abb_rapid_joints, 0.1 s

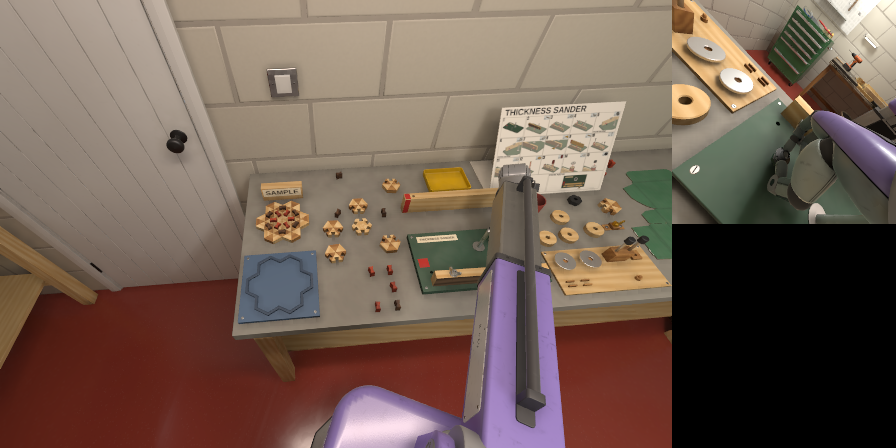R joints 5 80 260 -24 -108 138, 694 -137 29, 0 0 -100, -82 -57 0, 1, tips 18 32 104, 18 62 104, 7 33 75, -8 29 69, -17 30 61. Torso joints 699. Base. Camera 26 196 831, 57 20 -80, 33 -94 0
MoveAbsJ [4.8,79.9,259.7,-24.0,-108.3,138.4], vmax, fine, tool0;
g_MoveTo 0.7;
Set_thumb [18.3,31.8,103.9];
Set_index [18.3,62.5,104.2];
Set_middle [6.8,32.6,75.4];
Set_ring [-8.1,29.0,69.3];
Set_little [-16.7,30.5,60.8];
Set_torso [699.2];
Set_base [0.0,0.0,0.0];

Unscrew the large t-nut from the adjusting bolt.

MoveAbsJ [4.9,79.8,259.6,-23.9,-108.1,138.4], vmax, fine, tool0;
g_MoveTo 0.0;
Set_thumb [18.2,33.2,102.5];
Set_index [19.4,58.5,102.3];
Set_middle [6.7,32.5,75.3];
Set_ring [-8.3,28.9,68.0];
Set_little [-15.9,30.7,61.0];
Set_base [-0.1,0.0,0.0];
